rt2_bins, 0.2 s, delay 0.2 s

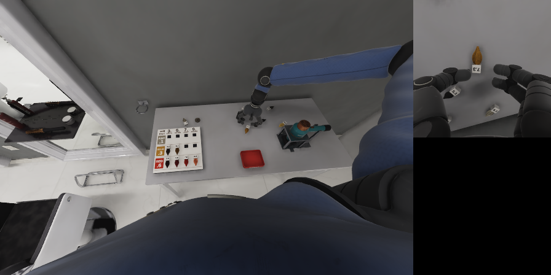R 657 -381 879, 1 1 -100, 51 86 1, 41, tips 0 -33 158, 15 31 160, -15 31 160. Base. Head -9 59. Camera 123 -19 1663, 51 -7 -86, -15 -99 0

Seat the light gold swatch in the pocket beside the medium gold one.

0 128 128 124 128 128 128 186 128 128 128 128 128 128 128 128 128 128 128 128 128 128
